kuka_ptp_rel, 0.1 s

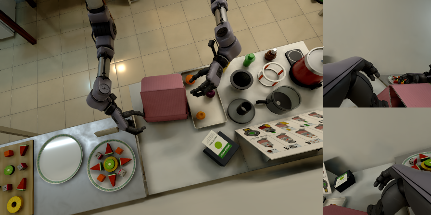R joints 12 2 84 51 -61 12, 551 -110 139, -7 82 -56, 99 0 -12, 45, tips 15 17 125, 23 77 126, 5 77 125, -11 40 66, -27 37 60. L joints -15 12 117 70 -43 -7, 436 134 215, 21 -82 -53, -93 0 -36, 58, tips 15 -10 124, 24 -83 125, 5 -83 125, -11 -40 66, -27 -37 59. Torso joints 559. Base. Camera 750 48 938, -31 -7 -95, 7 99 -10

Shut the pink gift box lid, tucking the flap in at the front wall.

R: PTP_REL {A1 2.44, A2 -1.84, A3 -3.58, A4 -2.84, A5 -2.01, A6 2.85}
L: PTP_REL {A1 -0.72, A2 -0.97, A3 1.55, A4 -0.76, A5 -0.06, A6 -0.44}
L: GRIP(57.3)
